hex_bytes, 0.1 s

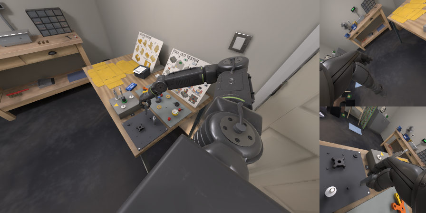R -87 500 438, 0 100 0, -99 0 12, 11, tips 12 26 104, 21 49 106, 5 50 105, -8 34 49, -18 35 43. L -469 251 72, 0 100 0, 74 0 -67, 81, tips 13 10 103, 18 -89 104, 3 -90 105, -11 -90 102, -24 -88 86. Base. Head -48 49. Camera 593, 0 75 66, 100 0 0

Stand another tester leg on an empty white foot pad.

7508D57B3800800800FFF800800800800800800800800800800800800800800800800800800800800800000800800800800800800800800800800800800800800800800800800800800
